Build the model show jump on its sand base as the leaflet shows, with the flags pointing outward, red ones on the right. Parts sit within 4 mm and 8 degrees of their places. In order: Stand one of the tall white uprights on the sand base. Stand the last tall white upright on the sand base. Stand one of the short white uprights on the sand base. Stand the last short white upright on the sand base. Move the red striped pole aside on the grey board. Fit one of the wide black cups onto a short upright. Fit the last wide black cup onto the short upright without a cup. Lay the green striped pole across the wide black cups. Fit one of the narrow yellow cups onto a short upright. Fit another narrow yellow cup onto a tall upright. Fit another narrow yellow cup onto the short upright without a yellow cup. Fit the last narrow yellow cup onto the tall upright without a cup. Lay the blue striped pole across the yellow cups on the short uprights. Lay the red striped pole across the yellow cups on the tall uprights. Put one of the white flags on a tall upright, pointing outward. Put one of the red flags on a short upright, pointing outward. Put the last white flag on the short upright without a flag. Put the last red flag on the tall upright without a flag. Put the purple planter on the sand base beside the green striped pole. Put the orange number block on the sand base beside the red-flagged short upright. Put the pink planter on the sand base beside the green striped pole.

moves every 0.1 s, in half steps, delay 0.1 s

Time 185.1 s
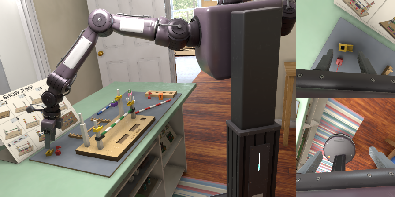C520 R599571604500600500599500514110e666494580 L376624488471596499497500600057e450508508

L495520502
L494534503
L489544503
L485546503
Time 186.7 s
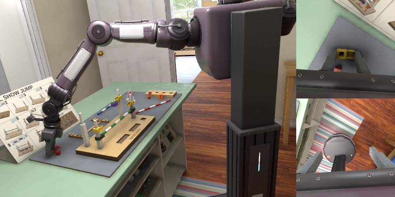C520 R599571604500600500599500514110e666494580 L374635488471596499497500600040e448517503

hold
L496504503500500500490
L497502501
L497484501
L499460502
L503424504
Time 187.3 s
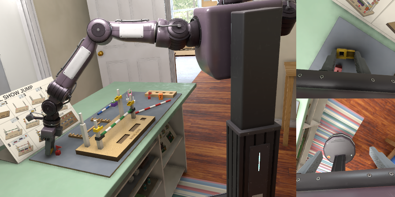C520 R599571604500600500599500514110e666494580 L374630488470595499497500600040e448513506

L508398502501504498500
L517384502499506497500
L530384500499508497500e541406533
L547388500500514500500
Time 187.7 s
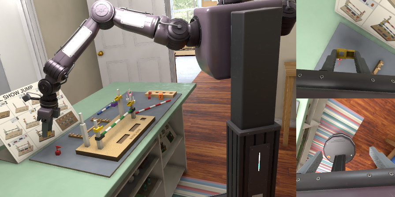C520 R599571604500600500599500514110e666494580 L378605488470596500501500600040e455496514

L564398498500518500500
L582414498499524497500
L599432500499528497500
L611448499501532498500
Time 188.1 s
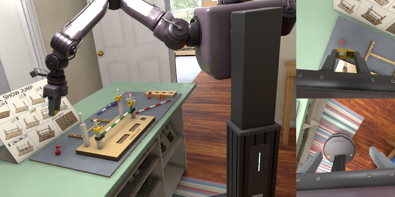C520 R599571604500600500599500514110e666494580 L396585487470595505518501598040e467480523

L615460500501532498500e558452528
L609478499499532497500
L596496498499528497500
L556522500501518498500
